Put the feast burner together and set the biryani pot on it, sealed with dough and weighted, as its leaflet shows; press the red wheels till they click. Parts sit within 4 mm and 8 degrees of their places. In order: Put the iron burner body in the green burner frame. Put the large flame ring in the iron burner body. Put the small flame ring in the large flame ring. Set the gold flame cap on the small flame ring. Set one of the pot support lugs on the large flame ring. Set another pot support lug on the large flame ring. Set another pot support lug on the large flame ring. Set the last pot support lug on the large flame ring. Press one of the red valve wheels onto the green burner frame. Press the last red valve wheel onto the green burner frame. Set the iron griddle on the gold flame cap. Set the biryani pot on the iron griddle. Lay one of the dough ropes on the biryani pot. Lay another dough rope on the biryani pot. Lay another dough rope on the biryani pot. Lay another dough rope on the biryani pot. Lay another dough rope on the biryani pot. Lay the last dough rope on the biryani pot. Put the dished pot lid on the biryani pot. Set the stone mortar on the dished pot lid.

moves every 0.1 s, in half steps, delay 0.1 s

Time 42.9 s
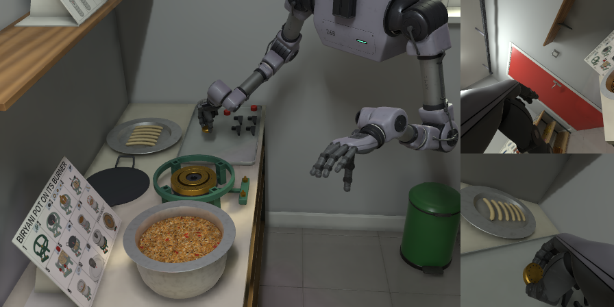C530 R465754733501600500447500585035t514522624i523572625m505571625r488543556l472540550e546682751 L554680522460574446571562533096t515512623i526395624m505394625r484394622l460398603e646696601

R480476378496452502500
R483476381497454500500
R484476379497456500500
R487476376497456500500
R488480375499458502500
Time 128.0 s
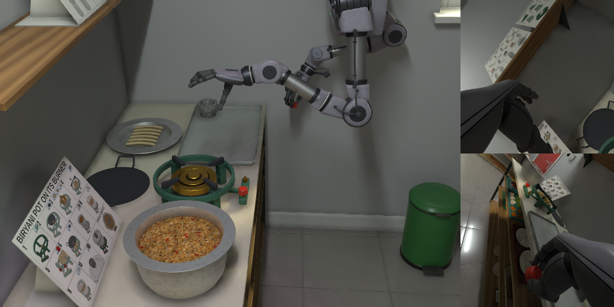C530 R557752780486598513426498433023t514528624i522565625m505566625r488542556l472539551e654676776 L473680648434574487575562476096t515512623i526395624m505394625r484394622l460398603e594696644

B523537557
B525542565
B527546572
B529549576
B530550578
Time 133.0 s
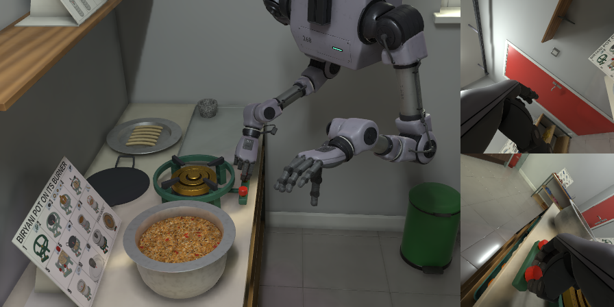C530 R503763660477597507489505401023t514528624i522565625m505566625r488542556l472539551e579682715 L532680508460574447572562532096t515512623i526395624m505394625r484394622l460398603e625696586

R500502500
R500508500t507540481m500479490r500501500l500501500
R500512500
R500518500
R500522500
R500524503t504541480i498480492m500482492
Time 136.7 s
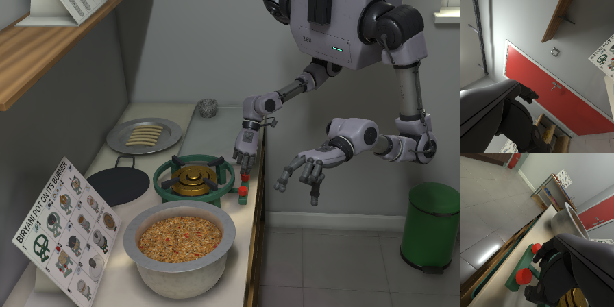C530 R503756660477597507489505401043t515517624i523576625m505576625r489540566l473537560e581680716 L532680508460574447572562532096t515512623i526395624m505394625r489460568l473463561e625696586

R500466500t500502500i500499500m500499500
R498452496499500502500t500505500i500496500m500496500
R497446495497498500500
R494450492496498499500t500504500i500496500m500496500
R494462492494498500500t500504500i500496500m500496500
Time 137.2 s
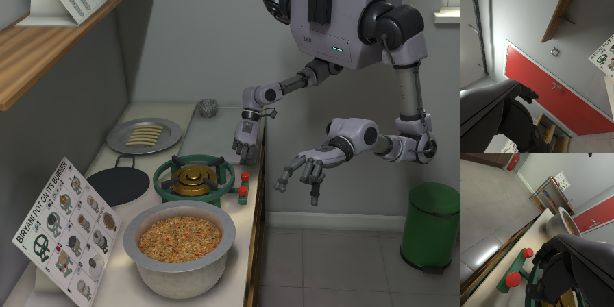C530 R503744659477597505490503401035t515522624i523572625m505571625r489540566l473537560e583679717 L532680508460574447572562532096t515512623i526395624m505394625r489460567l473463560e625696586

R496476492t501500500i500500501m500501500
R498488496t501510498i500495499m500496499r500500499l500500499
R497494497498500499500t500500501i500499500m500499500r500500501l500501500
R498498499t500503499i500497499r500500501l500501500
Rt501512497i499493499m500495499r500501498l500500498
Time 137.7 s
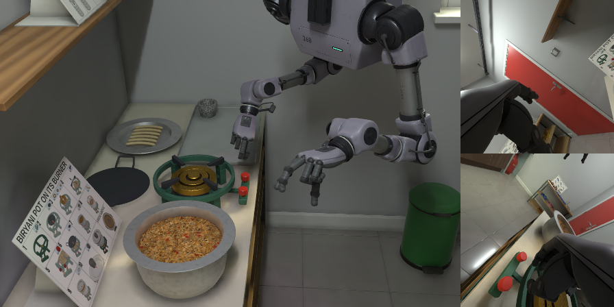C530 R502740658477597503491501400027t515527624i522568625m505568624r489540566l473538559e583679717 L532680508460574447572562532096t515512623i526395624m505394625r489460567l473463560e625696586

Rt500499500i500501500m500500501r500501500l500499500
Rm500501501r500500501 B500499499
B503497494
B510491484
B517485472
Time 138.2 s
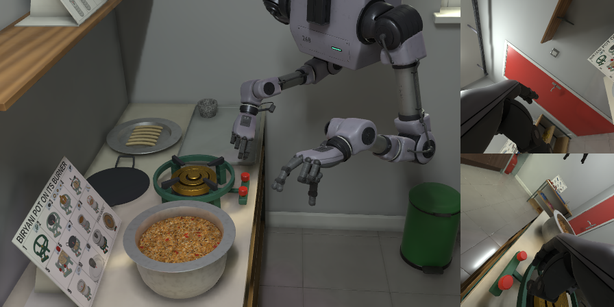C530 R501740660477597503489501401028t515526624i522568625m505568625r489540566l473537559e582679717 L527680509459574447573562530096t515512623i526395624m505394625r489460567l473463560e621696585

B523478461
B529472450
B534467442
B537464436
B540460431
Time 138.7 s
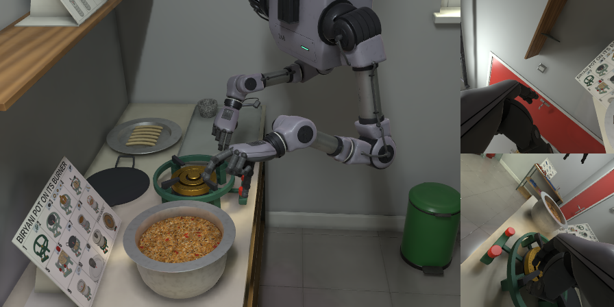C530 R483740675478597507472500404028t515526624i522569625m505568625r489540566l473537559e575679718 L484680523450574455577562517096t515512623i526395624m505394625r489460567l473463560e595696582

B542457426
B543456423
B544455421
B543457425
B541459429
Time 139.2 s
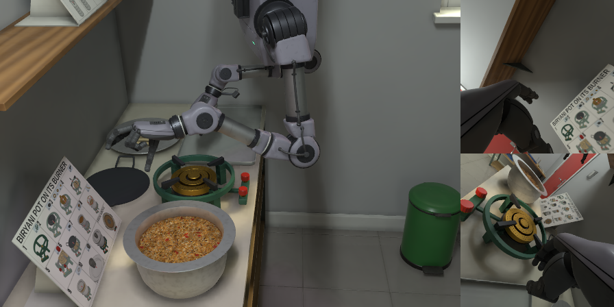C530 R462740708481597513446500416028t515526624i522569625m505568625r489540566l473537559e562679723 L419680562440574471578562495096t515512623i526395624m505394625r489460567l473463560e543696586

B539462433
B534467441
B530471448
B524476457
B519482467
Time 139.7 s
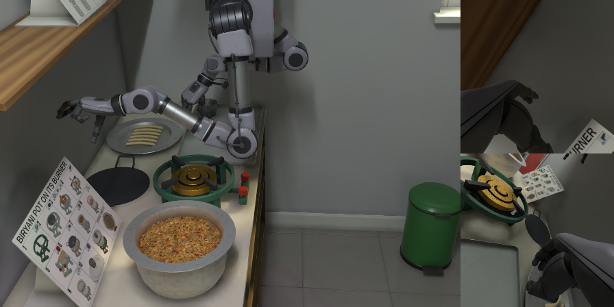C530 R452740738484597517428500431028t515526624i522569625m505568625r489540566l473537559e553679730 L377680605435574486575562477096t515512623i526395624m505394625r489460567l473463560e501696602

B512489479
B506495490
hold
hold
hold
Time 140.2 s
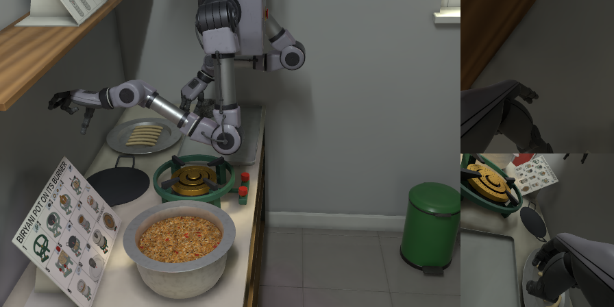C530 R452740745485597518424501435028t515526624i522569625m505568625r489540566l473537559e551679732 L369680616434574489574562473096t515512623i526395624m505394625r489460567l473463560e490696608

hold
R484506494497494500500 L498522509496506492500t500499500i500501500m500501500
R466512487496488499500 L496546520490514484500t500496501i500504501m500505500
R450518481493484499500 L493568530484522476500t500493501i499507501m500508500
R443522478491482498500 L493584536482528469500t500491501i499509501m500510500
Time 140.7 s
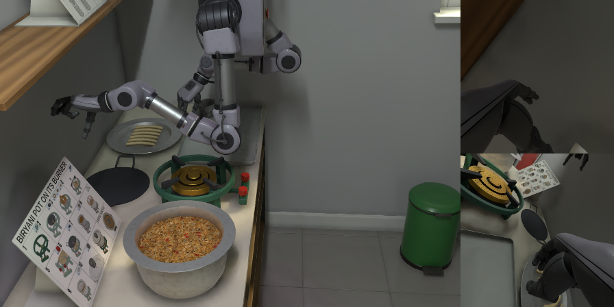C530 R447742743485598515428499430028t515526624i522569625m505568625r489540566l473537559e547682733 L369687619439579490576554465096t515510624i526398625m505397625r489460567l473463560e489697609

R433524474488478498500 L495600543479534463500t500490500i499510500m500510500
R427524472488476498500 L494604545479538463500t500489500i499510500m500510500
R424526472488476498500 L495604546479540463500t500489500i499510500m500510500
R421528467487474497500 L497606544477542462500t500489500i499510500m500511500
R418526470487472497500 L499606544474544462500t500489500i499510500m500511500
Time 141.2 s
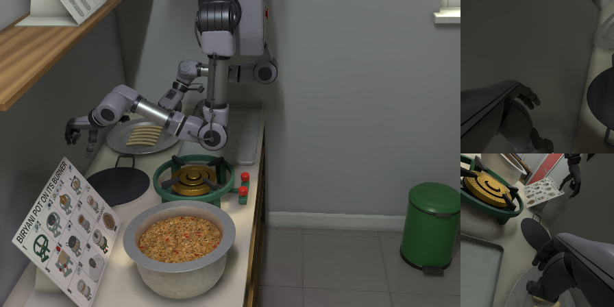C530 R425750734485599500447492415028t515526624i522569625m505568625r489540566l473537559e520696737 L369719632468594487568513428060t515491624i524416626m505415625r489460567l473463560e476698622

R418526470487472497500 L502604541474544462500t500489500i499510500m500511500
R418526470487472497500 L504604535471546463500t500490500i499510500m500511500
R418524467487474497500 L505598525469546466500t500490500i499506500m500505500
R421522470487474497500 L511588512468544470500t500498500i499506500m500505500
R424522469487474497500 L519584503465544470500t500497500
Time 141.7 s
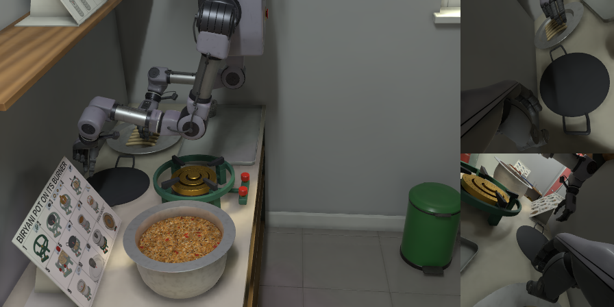C530 R405756726490599486468484407028t515526624i522569625m505568625r489540566l473537559e495699739 L370744639489595471535477409033t515477624i523428626m505428625r489460567l473463560e462696634

R430520472490476497500 L521576497464540475500t500498499i500504499r500500499l500500499
R440516475491480498500 L521564497466536479500t501488497i499507498m500506498r500500497l500500498
R451514477491484498500 L521550497470530483500t500499500i500499500m500501500r500500499l500500499
R462510483494488498500 L515534497479522488500t500498500i500501500m500502500
R473506488496492499500 L510522498488514492500t499505502i500497501m500498501r500500502l500500501
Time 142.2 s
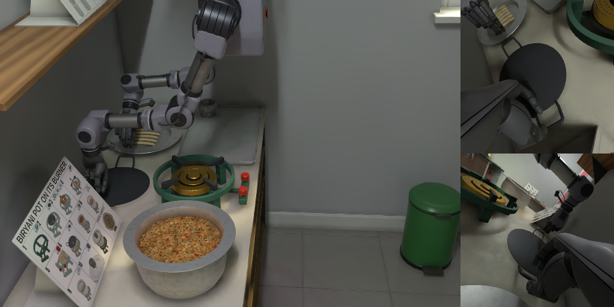C530 R388761718496597476486475404028t515526624i522569625m505568625r489540566l473537559e466694740 L376761638494584446496446416023t516471623i522434625m505433625r489460565l473463559e452691644

R488504495498496499500 L504510495494506498500i500498500r500500501
R498502499500498500500 L504504498
R500500500
hold
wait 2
R500524494 L499520486
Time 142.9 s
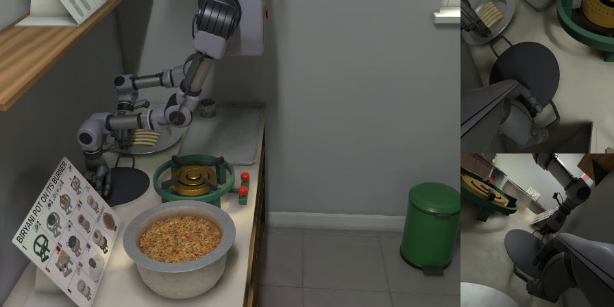C530 R386761717497597474489474404028t515526624i522569625m505568625r489540566l473537559e459691740 L377763637493582443491443418028t515475625i522432625m505432625r489460566l473462559e451691646

R498546487 L496538473
R497550485 L496542468498498499500
R498542487t500501500m500498500 L495536475t500496499i500501500m500502500
R498530493t500505500i500496500m500495500 L499526483t500493499i500504500m500505500
R498516496m500495500 L501514490t500494500m500505500
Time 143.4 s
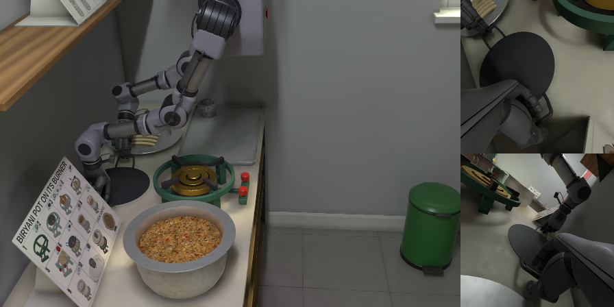C530 R385771714497597474489474404028t515526624i522569625m505568625r489540566l473537559e452687740 L376771631495582442491442419027t515474625i522432625m505432625r489460566l473462559e447689642

Ri500496500m500495500 L501508496t500496500i500504500m500505500
Rt500503500i500496500m500495500 L498502499t500497500i500504500m500505500
R500500500t500503500i500496500m500495500 Lt500496500i500504500m500505500
Rt500503500i500496500m500495500 Lt500496500i500504500m500505500
Rt500503500i500496500m500495500 Lt500496500i500504500m500505500
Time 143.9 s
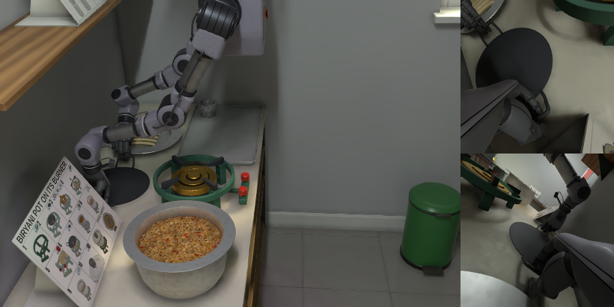C530 R385774714497597474489474404014t515532624i522562625m505559625r489540566l473537559e449686740 L376773630494582443491442419012t515467624i522438625m505441625r489460566l473462559e446689641

Rt500503500i500496500m500495500 Lt500496500i500505500m500505500
Rt500503500i500496500m500494500 Lt500496500i500505500m500506500
Rt500504500i500496500 Lt500496500i500505500
Rt500504500i500496500 Lt500496500i500505500
Rt500504500i500495500m500499499 Lt501494498i500503499m500504498
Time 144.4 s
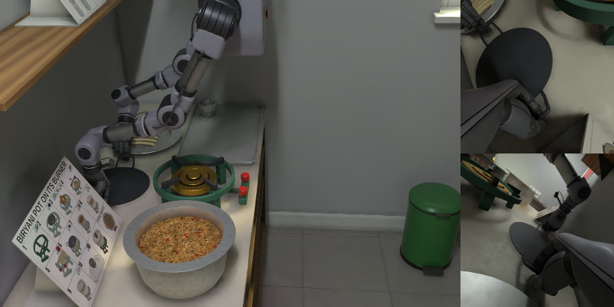C530 R385774714497597474489474404003t515537624i521556625m505552626r489540566l473537559e449686740 L376773630494582443491442419000t515461624i521445625m505449626r489460566l473462559e446689641

Rt500504500i500496500 Lt503478490i499510495m500511493r500499498l500500498
Rt500504500i500499500 Lt505465479i499518490m500518488r500500497
Rt501514494i499492496m500492496r500500498l500501499 Lt506462476i498520489m500519487r500500497l500500497
Rt504530485i499485493m500485492r500500497l500500498 Lt506465478r500500497
Rt507540475i498479489m500480488r500500497l500500497 Lt506467480r500500497l500500498
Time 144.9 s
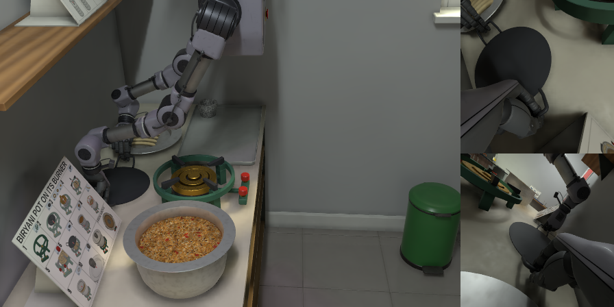C530 R385774714497597474489474404000t515540624i521552625m505550625r489540566l473537559e449686740 L376774629495582442491442419000t515454622i521448624m505452624r489460563l473462557e446689641

Rm500483489r500500497 Lt506467479r500500497l500500498
Rm500483488r500500497l500500498 Lr500500497l500500498
Rr500500497l500500498 Lr500499497l500499498
R493486496i498480490r500500497l500500498 L498488506l500499498
R493474496r500501497l500501498 L496478505r500499498l500499498
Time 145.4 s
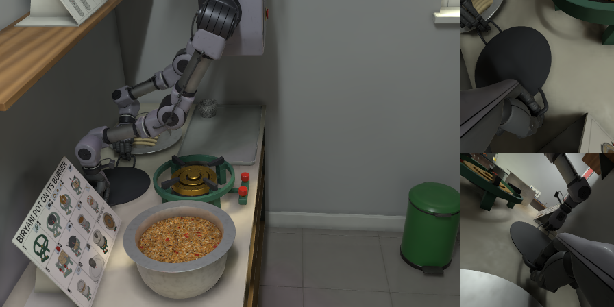C530 R386774714497597475489474404000t515543623i521550624m505546623r489540561l473537555e449685741 L376774629495582442491442419000t515454622i521448624m505453623r488459558l473462554e446689641

R494464495r500501497l500501498 L495466503r500499498l500499498
R494456495l500501498 L496456505r500499499
R500442494r500501498 L503442503r500499499l500499499
R508428494l500501499 L512430502
R515418492r500501499l500501499 L518420500
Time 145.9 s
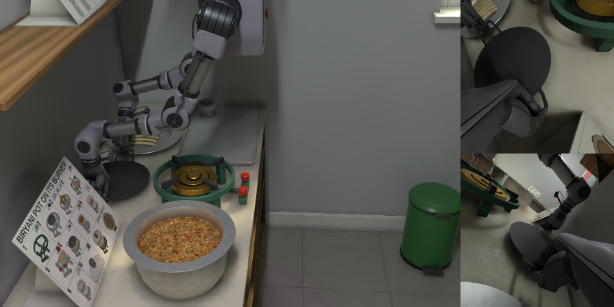C530 R386764714497597475489475404000t515543623i521550625m505546623r488542556l473539552e460692738 L377763629494582443491442419000t515454622i521447624m505453624r488458556l472460551e452692641

R518416491500498500500r500501500l500501499 L520416498i498520490
R515414492r500501500l500501499 L520414498500498500500
R513416490 L520418498t506468480
R512432492497498500500 L516434500
R508448494 L510448501
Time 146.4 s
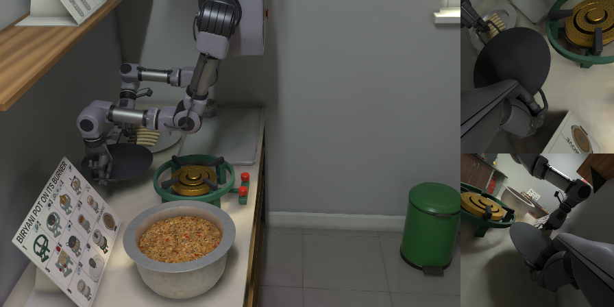C530 R391745713497597475490475404000t515543623i521550625m505546623r488543556l472540551e469695735 L383745628494582443492442419000t515454622i521447625m505453624r488457556l472460551e459694642

R501464496 L506466502
R498478496 L500478503
R498488496
hold
hold
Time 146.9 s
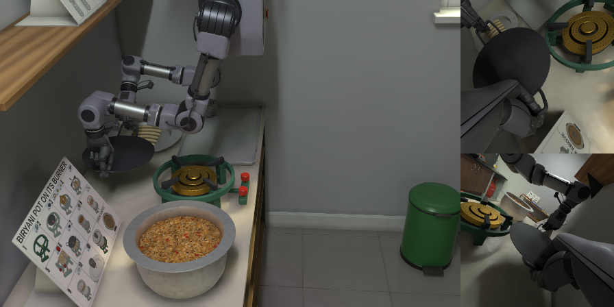C530 R393738713498597474491474404000t515543623i521550625m505546623r488543556l472540551e471695734 L385738627495582442492442419000t515454622i521447625m505453624r488457556l472460551e459694642

hold
B495501500
B486502500
B476503499
B466504499
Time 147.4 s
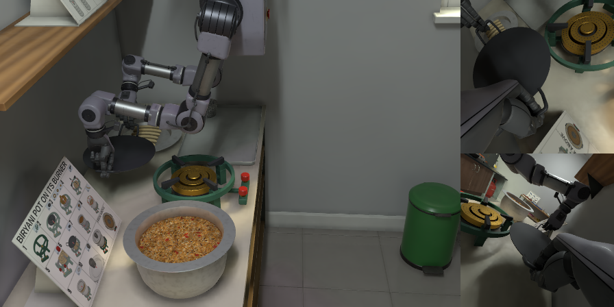C530 R395738712498597474491474404000t515543623i521550625m505546623r488543556l472540551e474695733 L387738627495582442492442419000t515454622i521447625m505453624r488457556l472460551e462694642

B457505499
B450506499
B443507498
B438508498
B434509498
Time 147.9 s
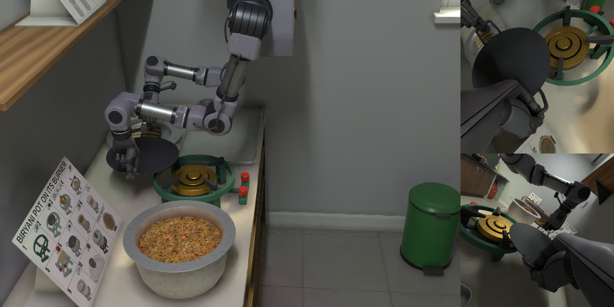C530 R420738707498597474490474404000t515543623i521550625m505546623r488543556l472540551e498695728 L411738622495581442492442419000t515454622i521447625m505453623r488457556l472460551e485694637

B434508499
L496492505502500501500 B434508499
B437508498
B440508498
L495492503 B444507498
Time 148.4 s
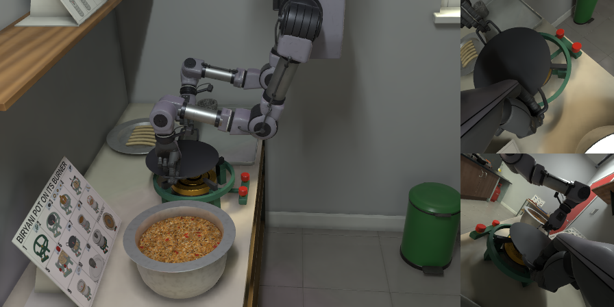C530 R456739700498597474490474404000t515543623i521550625m505546623r488543556l472540551e533695720 L447738615495582443491442419000t515454622i521447625m505453624r488457556l472460551e521694628

B453506499
B461505499
B468504499
B478502499
Rm500484489 B488501500
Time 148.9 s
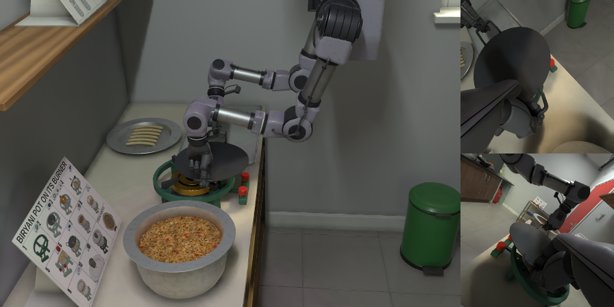C530 R480739694498597474489474404000t515544623i521550625m505546623r488543556l472540551e558695715 L471738609494582443491442419000t515454622i521447625m505453623r488457556l472460551e545694623

hold
hold
hold
hold
hold
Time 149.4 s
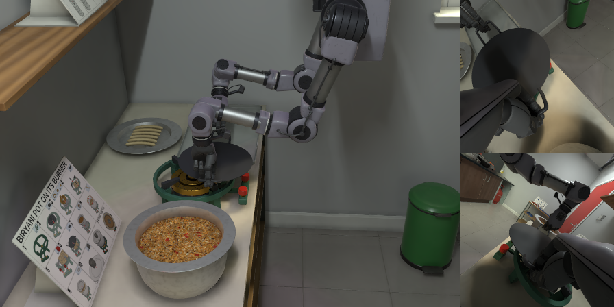C530 R483738694497597474489474404000t515544623i521550625m505546623r488543556l472540551e561695714 L473738609494582443491442419000t515454622i521447625m505453623r488457556l472460551e548694622

hold
hold
R477486499 L479488506
R459480499 L461482509
R438474502t507536477 L440474509
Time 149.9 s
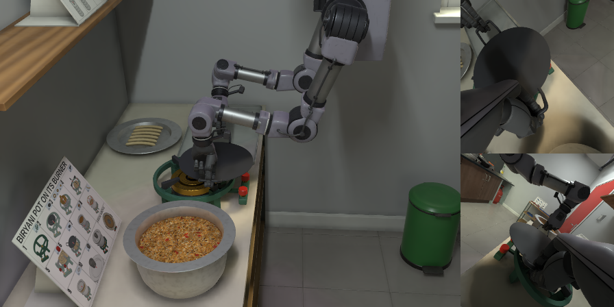C530 R482738694498597474489474404000t515544623i521550625m505546623r488543556l472540551e560695714 L473738609494582443491442419000t515453622i521447625m505452624r488457556l472460551e546694622

R428472504 L431474510502498501500
R428476504 L431478510
R434480504 L438486511
R452494501 L454496511t506467479
R467510501 L469510508
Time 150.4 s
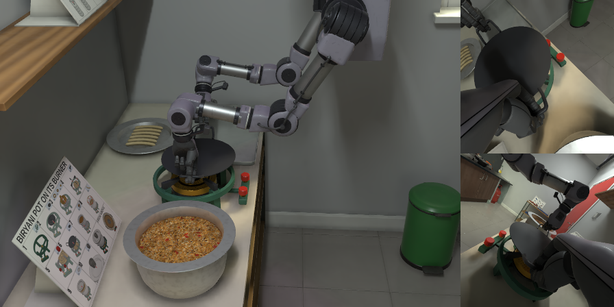C530 R466735696498597474489474404000t515544623i521550625m505546623r488543556l472540551e544688718 L457734610495582443491442419000t515453622i521447625m505453624r488457556l472460551e532688622

R483512499 L485512506
R493506496 L493506505
R493496496502498501500
Rt507536478 L496494505
hold
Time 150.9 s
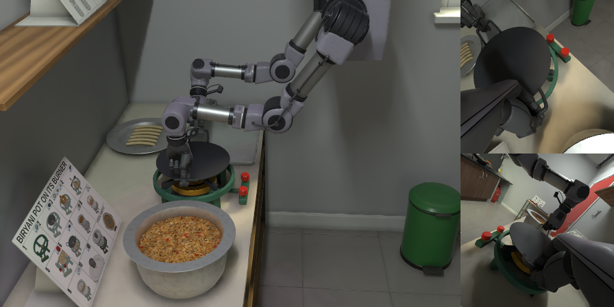C530 R462738696498597475490475404000t515544623i521550625m505546623r488543556l472540551e539686718 L453738611495582443491442419000t515453622i521447625m505453624r488457556l472460551e528686622

R495492496499500502500
hold
hold
R495490496
hold
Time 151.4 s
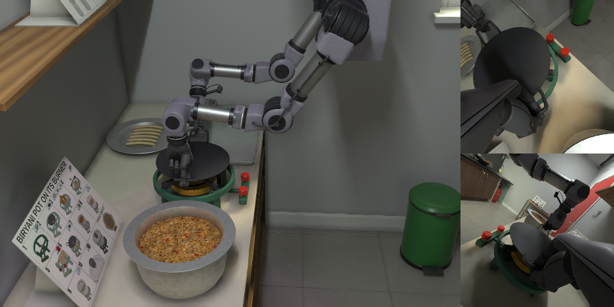C530 R462738696498597475490475404000t515544623i521550625m505546623r488543556l472540551e539686719 L453738611495582443491443419000t515453622i521447625m505453624r488457556l472460551e529686622

R495492496 L495494506
R495500496 L493500505500500500500
R495510496500502500500 L495508503
R495516493498502499500 L495516503500502500500
R495518493 L495518503
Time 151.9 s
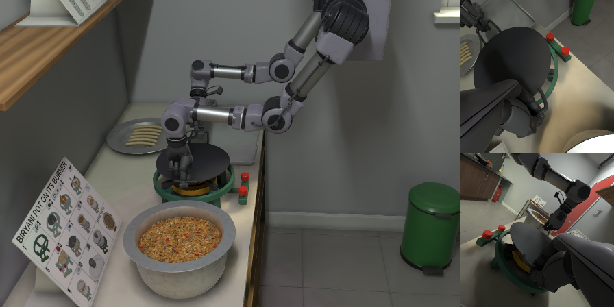C530 R462741696499597475489475404000t515544623i521550625m505546623r488543556l472540551e539685719 L453740611495582442491442419000t515453622i521447625m505453624r488457556l472460551e528685622

R494516495 L493518502501502498500
R494514495500502500500 L493514502
R494508495 L493508505500500500500
R494506495499500502500t505528485i499484492m500488492 L495508503t505474486i499516493m500513492
R493504496t502510496i500495498m500496498 L496504505t501491496i500506498m500505498
